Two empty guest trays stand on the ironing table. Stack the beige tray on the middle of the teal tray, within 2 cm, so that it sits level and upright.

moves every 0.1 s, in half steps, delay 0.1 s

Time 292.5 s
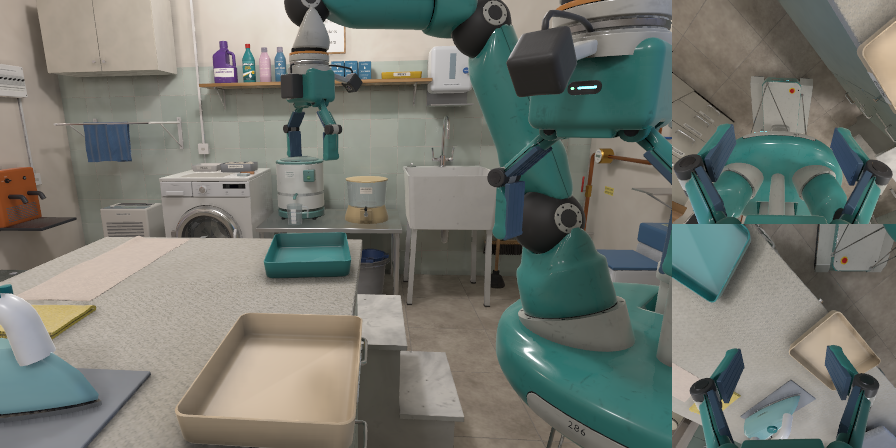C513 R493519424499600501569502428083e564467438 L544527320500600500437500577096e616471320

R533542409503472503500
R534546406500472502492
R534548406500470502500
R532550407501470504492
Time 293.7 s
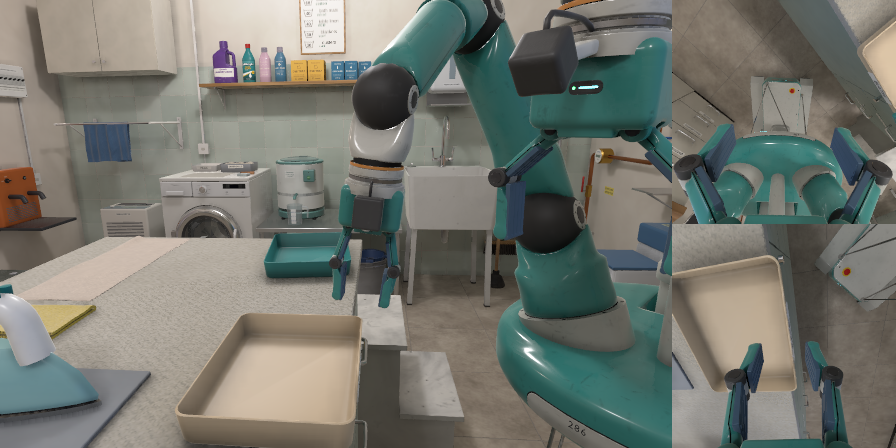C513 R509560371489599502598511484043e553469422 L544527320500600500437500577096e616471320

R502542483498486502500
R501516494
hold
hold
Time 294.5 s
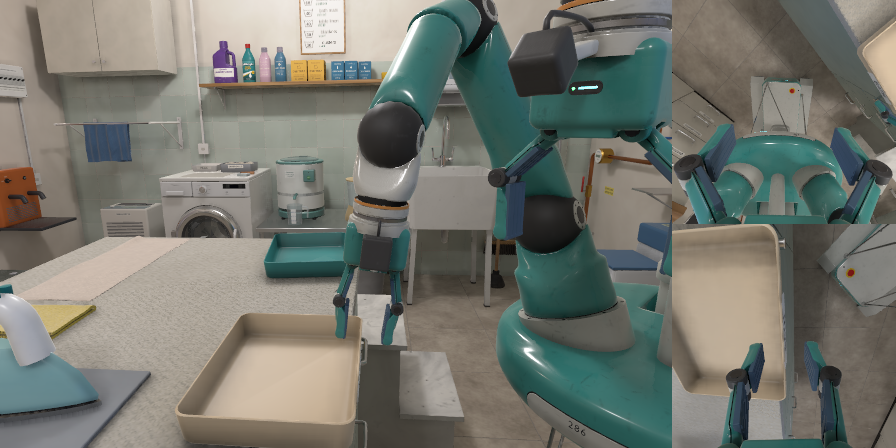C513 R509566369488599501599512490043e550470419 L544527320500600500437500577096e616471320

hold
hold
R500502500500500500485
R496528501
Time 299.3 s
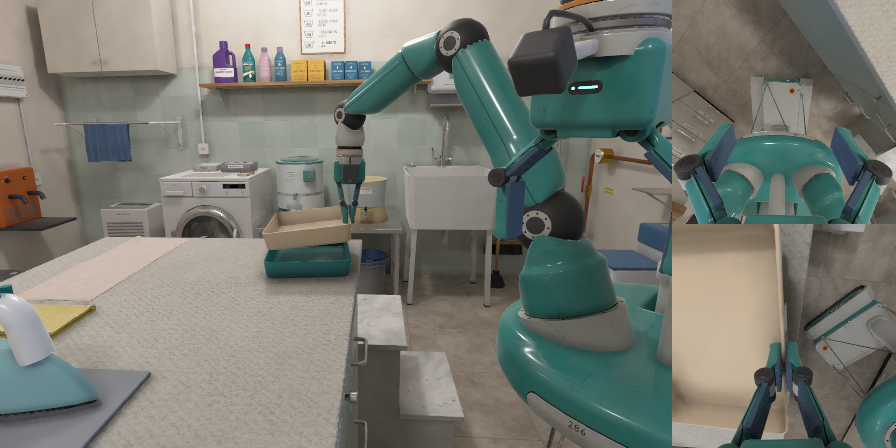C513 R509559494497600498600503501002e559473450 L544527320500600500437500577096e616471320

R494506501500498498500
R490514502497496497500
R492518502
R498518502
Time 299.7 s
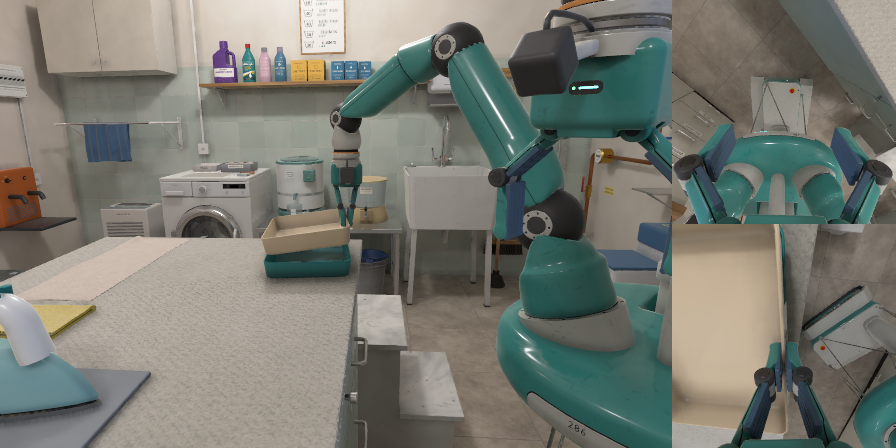C513 R508562494500600496600500503002e556475452 L544527321500600500437500577096e616471320

R501510506
R500502510
R495500507504500501500
R494502499507500503500
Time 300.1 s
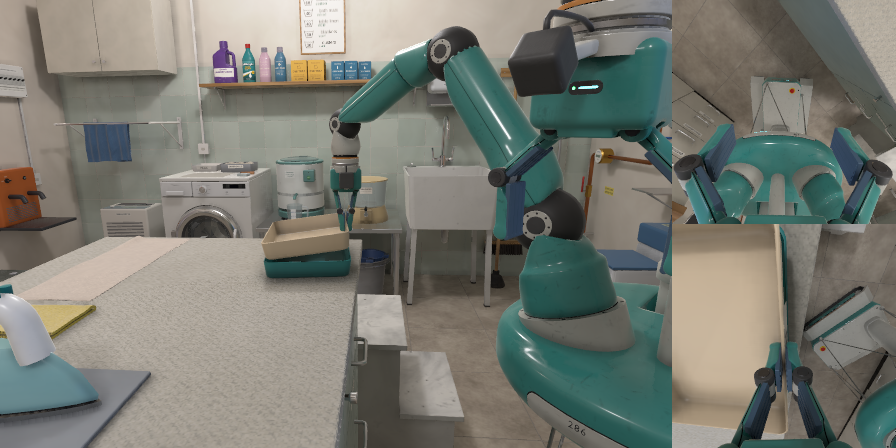C513 R507564495500600498600500503002e556476452 L544527321500600500437500577096e616471320

R493504495505500505500
R493508497502500508500
R498518500499500515500
R502524500498500519500
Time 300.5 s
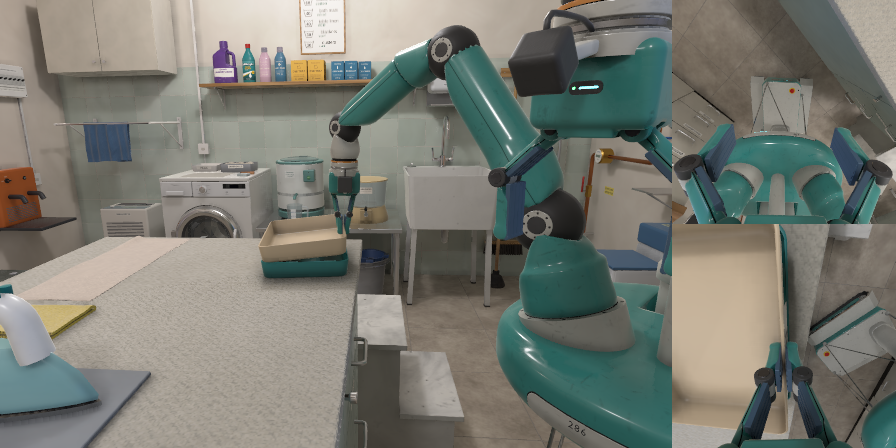C513 R506568495492600499600508503002e556475452 L544527320500600500437500577096e616471320

R504520501499500515500
R504514499502500508500
R502506500501500504500
hold
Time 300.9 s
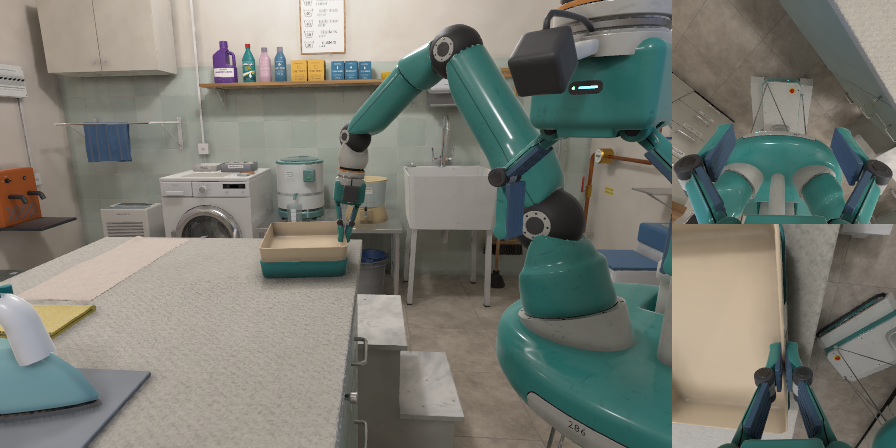C513 R507571495488599500599512503002e557475452 L544527320500600500437500577096e616471320

hold
R500498500500500500516
hold
hold
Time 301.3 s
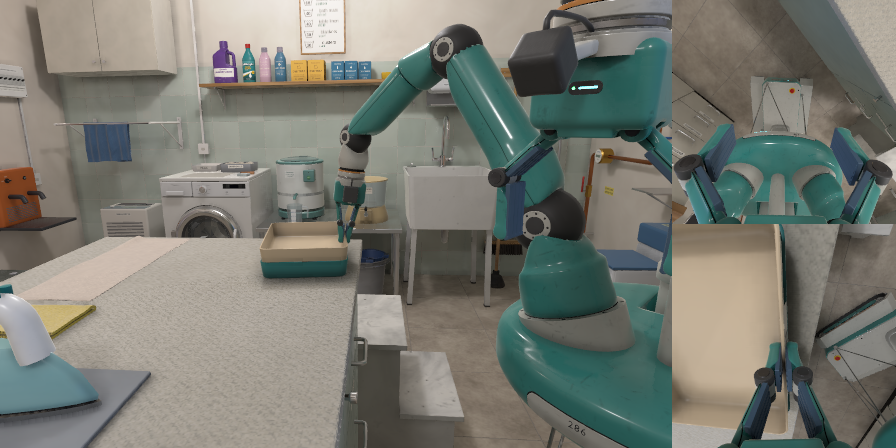C513 R507571495488599500599512503011e557475452 L544527320500600500437500577096e616471320

hold
R502494502
R504478501
R506456501500500500538
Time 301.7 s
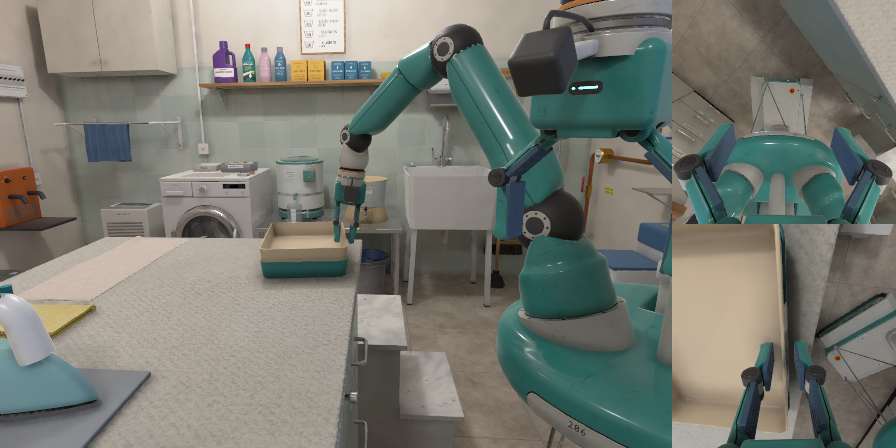C513 R507570495488599500599512503022e558474451 L544527320500600500437500577096e616471320

R508434500499500496500
R508420500498500492540
R506414501499500488540
R504416501499500486540
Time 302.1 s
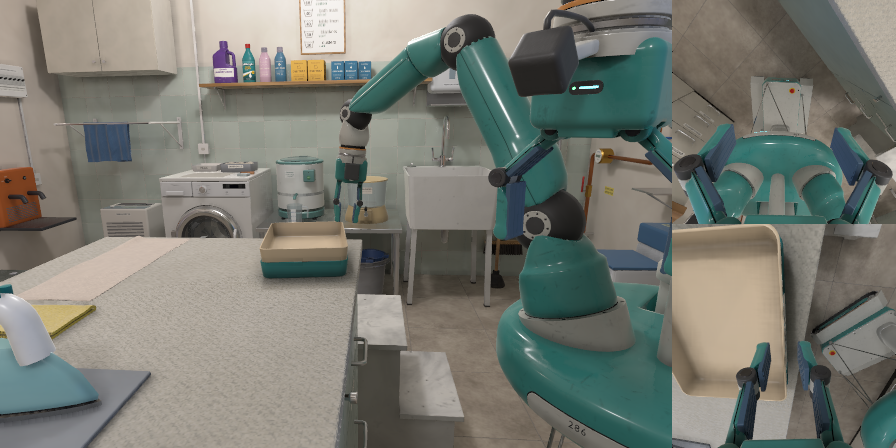C513 R509554495492600500600508503041e561471448 L544527320500600500437500577096e616471320

R502426500499500488540
R502440500500500490540
R502464502500500492528
hold
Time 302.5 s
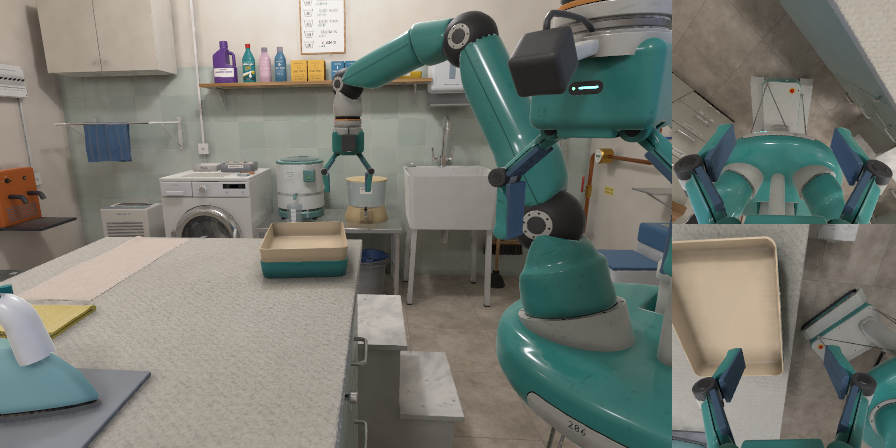C513 R509541495500600500600500503095e561471447 L544527320500600500437500577096e616471320

hold
hold
R500498500
hold
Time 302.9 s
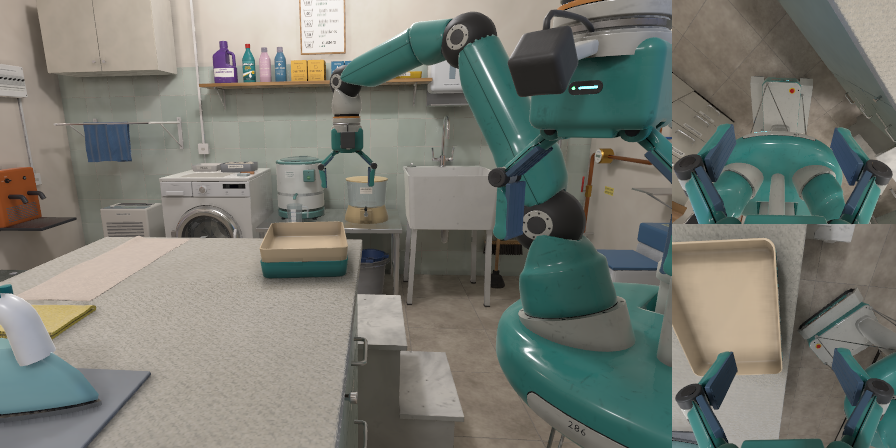C513 R509541495500600500600500503096e561471447 L544527320500600500437500577096e616471320

hold
hold
hold
hold
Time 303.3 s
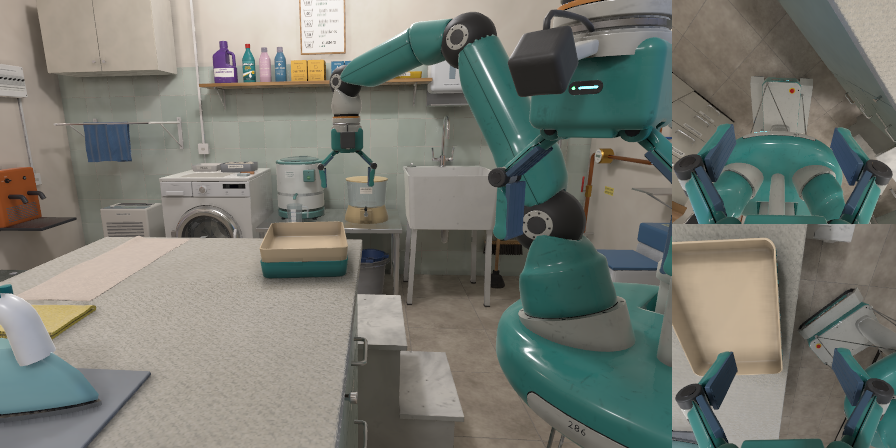C513 R509541495500600500600500503096e561471447 L544527320500600500437500577096e616471320

hold
hold
hold
hold
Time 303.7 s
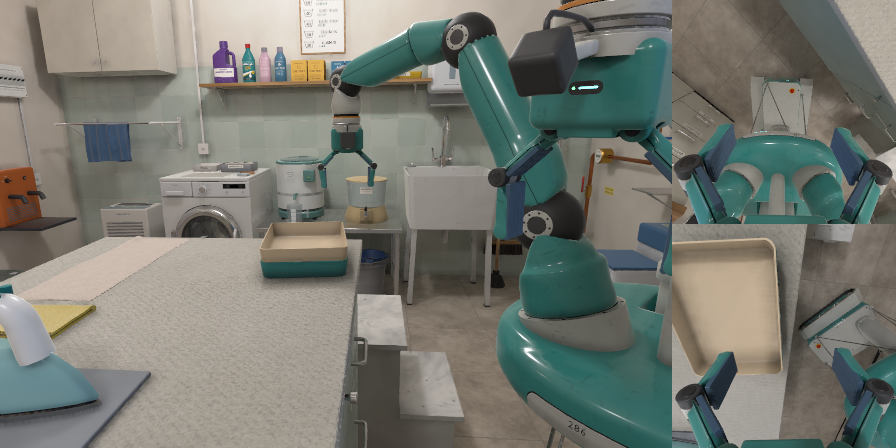C513 R509541495500600500600500503096e561471447 L544527320500600500437500577096e616471320

hold
hold
hold
hold
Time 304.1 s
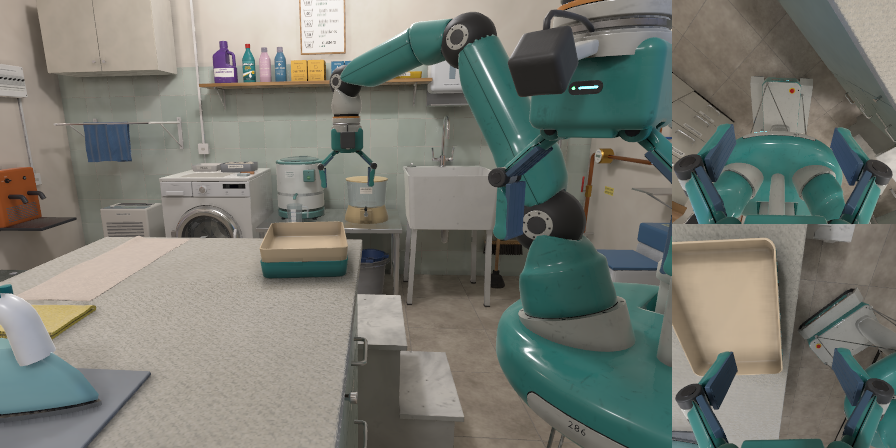C513 R509541495500600500600500503096e561471447 L544527320500600500437500577096e616471320

done
